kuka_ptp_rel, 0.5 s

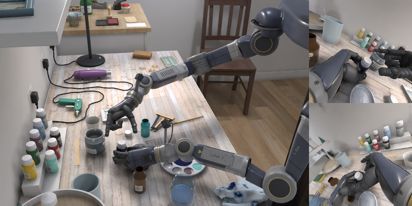R joints 33 58 -75 59 115 -32 8, 661 -32 108, -3 91 -42, 100 4 0, 58, tips 15 -3 124, 15 96 127, 6 44 74, -10 40 66, -22 39 59. L joints 17 30 -57 70 -31 -25 130, 662 -5 35, 55 -73 -41, -81 -57 -9, 30, tips 15 -24 124, 24 -68 125, 6 -69 125, -10 -43 56, -22 -42 51. Torso joints 498. Camera 693 847 768, -14 -84 -53, -99 16 2

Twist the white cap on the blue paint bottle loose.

R: PTP_REL {A1 0.03, A2 -0.01, A3 -0.02, A4 0.05, A5 -0.02, A6 0.01, A7 0.03}
R: GRIP(32.8)
R: SET_thumb({thumb_x 0.1, thumb_y 9.2, thumb_z 0.3})
R: SET_index({index_x -0.3, index_y -12.6, index_z 0.3})
L: GRIP(50.3)
L: SET_thumb({thumb_x -0.1, thumb_y 11.0, thumb_z 0.3})
L: SET_index({index_x -0.5, index_y -11.3, index_z 0.4})
L: SET_middle({middle_x 0.9, middle_y -11.1, middle_z 0.3})
L: SET_ring({ring_x -0.3, ring_y 0.7, ring_z 3.8})
L: SET_little({little_x -0.6, little_y 0.4, little_z 1.8})
